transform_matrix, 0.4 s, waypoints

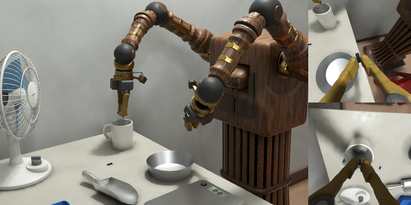R 564 -134 137, 10 -2 -99, 21 98 0, 6. L 479 156 147, -22 -68 -70, -97 10 22, 6. Camera 1210 1068 567, -52 -80 -28, -83 56 -4
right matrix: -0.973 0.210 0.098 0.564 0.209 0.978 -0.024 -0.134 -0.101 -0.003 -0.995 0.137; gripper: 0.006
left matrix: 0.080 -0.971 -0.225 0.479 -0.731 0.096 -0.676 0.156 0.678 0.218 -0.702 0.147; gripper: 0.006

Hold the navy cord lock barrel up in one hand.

right matrix: -0.972 0.210 0.104 0.570 0.209 0.978 -0.023 -0.136 -0.106 -0.001 -0.994 0.086; gripper: 0.000
left matrix: 0.081 -0.971 -0.225 0.479 -0.731 0.096 -0.676 0.156 0.677 0.219 -0.702 0.147; gripper: 0.000
